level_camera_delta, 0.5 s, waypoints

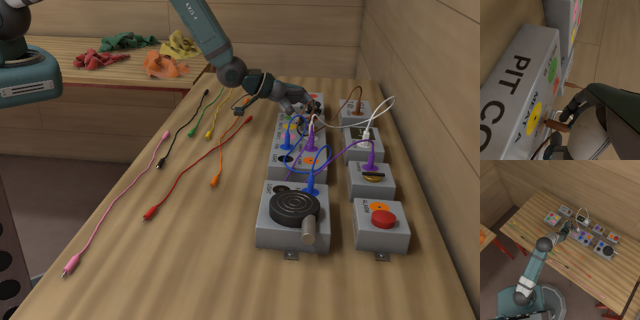R 186 414 1006, 64 53 -55, 68 -7 73, 10, tips 17 29 106, 17 65 108, 6 43 74. Base. Camera 481, 0 46 89, 100 0 0

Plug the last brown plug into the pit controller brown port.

R504476502488494499500t500500500i500500500m500500500 B500500500
